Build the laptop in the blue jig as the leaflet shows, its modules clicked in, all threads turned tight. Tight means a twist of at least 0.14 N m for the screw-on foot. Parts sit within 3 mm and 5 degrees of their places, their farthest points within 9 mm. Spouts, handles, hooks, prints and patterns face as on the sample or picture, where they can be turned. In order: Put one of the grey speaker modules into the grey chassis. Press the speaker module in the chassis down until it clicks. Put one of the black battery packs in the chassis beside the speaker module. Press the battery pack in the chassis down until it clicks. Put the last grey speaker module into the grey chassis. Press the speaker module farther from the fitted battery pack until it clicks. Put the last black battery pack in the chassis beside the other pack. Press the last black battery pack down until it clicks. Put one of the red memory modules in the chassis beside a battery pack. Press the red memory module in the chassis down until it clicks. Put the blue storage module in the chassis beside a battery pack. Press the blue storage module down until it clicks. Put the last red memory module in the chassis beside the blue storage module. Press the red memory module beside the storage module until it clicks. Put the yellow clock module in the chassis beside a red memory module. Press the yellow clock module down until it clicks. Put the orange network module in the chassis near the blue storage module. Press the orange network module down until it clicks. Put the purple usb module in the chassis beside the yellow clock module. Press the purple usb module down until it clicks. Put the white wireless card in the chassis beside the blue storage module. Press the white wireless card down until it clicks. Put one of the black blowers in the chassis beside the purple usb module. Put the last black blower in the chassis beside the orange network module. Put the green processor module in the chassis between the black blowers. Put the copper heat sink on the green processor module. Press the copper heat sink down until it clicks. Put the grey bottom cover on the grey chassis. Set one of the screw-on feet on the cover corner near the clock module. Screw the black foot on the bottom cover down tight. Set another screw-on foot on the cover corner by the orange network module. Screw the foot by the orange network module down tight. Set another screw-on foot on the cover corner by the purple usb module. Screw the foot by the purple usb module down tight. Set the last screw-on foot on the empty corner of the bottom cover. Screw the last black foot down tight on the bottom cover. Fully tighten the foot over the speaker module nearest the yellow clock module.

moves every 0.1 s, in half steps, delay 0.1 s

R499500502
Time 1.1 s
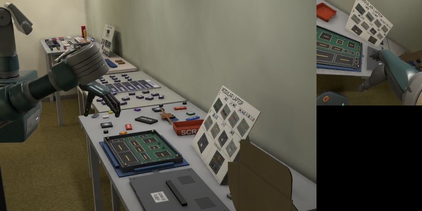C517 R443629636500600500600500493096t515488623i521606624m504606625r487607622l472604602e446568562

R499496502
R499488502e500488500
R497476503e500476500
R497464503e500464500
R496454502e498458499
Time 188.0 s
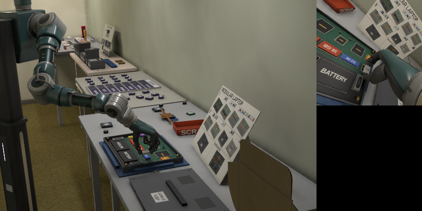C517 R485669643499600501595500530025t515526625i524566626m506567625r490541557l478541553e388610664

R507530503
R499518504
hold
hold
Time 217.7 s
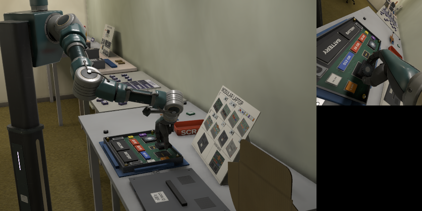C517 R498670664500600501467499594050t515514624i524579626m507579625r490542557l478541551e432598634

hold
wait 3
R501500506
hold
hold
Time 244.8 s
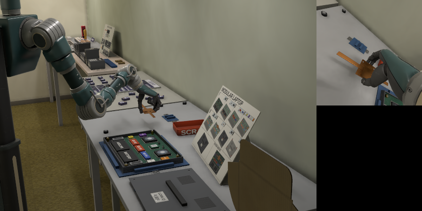C517 R479664760500600500594500535051t515508624i524575625m506575625r490542556l478541551e423635677

B456488517
B467492513
B479495508
hold
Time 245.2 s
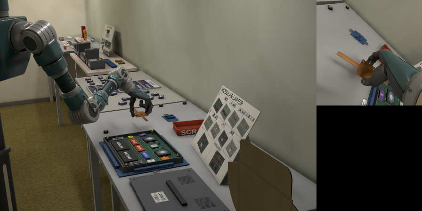C517 R471664750500600500592500539051t515508624i524575625m506575625r490542556l478541551e420635665

hold
hold
hold
hold
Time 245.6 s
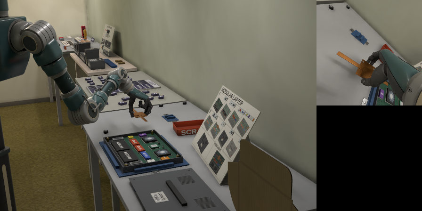C517 R471665751500600500592500539051t515508624i524575625m506575625r490542556l478541551e420635665

hold
hold
hold
Rt503524497m500488496r500501500
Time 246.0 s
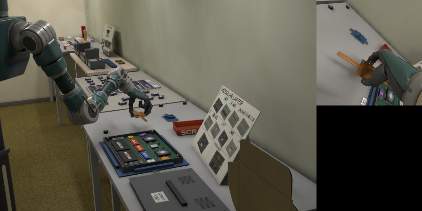C517 R471664751500600500592500539051t515508624i524575625m506575625r490542556l478541551e420635665

hold
hold
R500498490
R505498478
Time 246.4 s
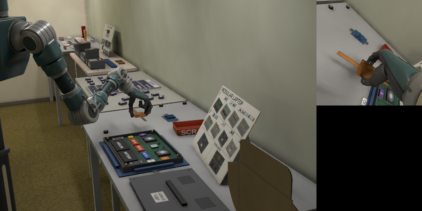C517 R471664750500600500592500539051t516508625i524575625m506574625r490543556l478541551e420635664

R512500453t500524497m499489497
R519500425500502500500
R528502402
R532502390500502500500
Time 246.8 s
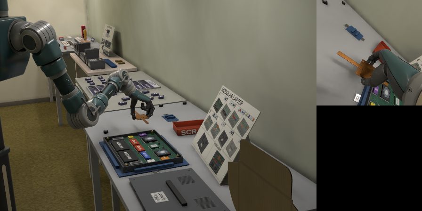C517 R475665737500600500593500538051t516508624i524575625m506574625r490543556l478541551e420637653

R535502384500502500500
R533502383500504500500
R533502383
R532504384
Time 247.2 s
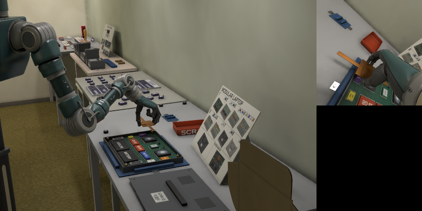C517 R483665714500600500593500536051t516508624i524575625m506574625r490543556l478541551e420636633

R533504383498502499500e498476403
R532504384
R530508396500504500500
R526518410t499524497
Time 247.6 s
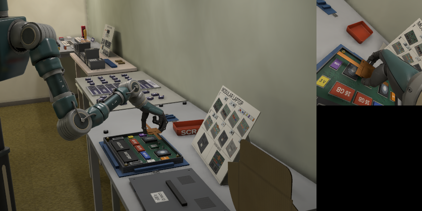C517 R490667692500600500594500535051t516508624i524575625m506574625r490543556l478541551e419631615

R516524439
R506524467498500499500
R500518490
hold
